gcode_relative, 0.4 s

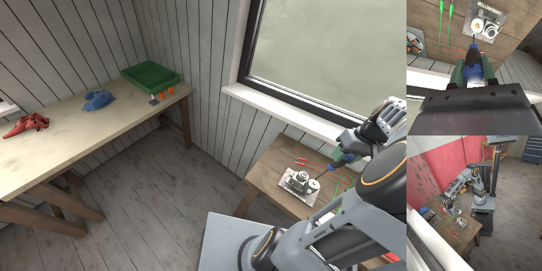R 392 -225 1038, 0 0 -100, 1 100 0, 31. Base. Head 12 49. Camera 15 183 1476, 64 14 -75, 21 -98 0

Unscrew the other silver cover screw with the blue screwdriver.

G91 G1 X-1.6 Y-1.9 Z0.1 A0.3 B-0.1 C51.4 S21.6
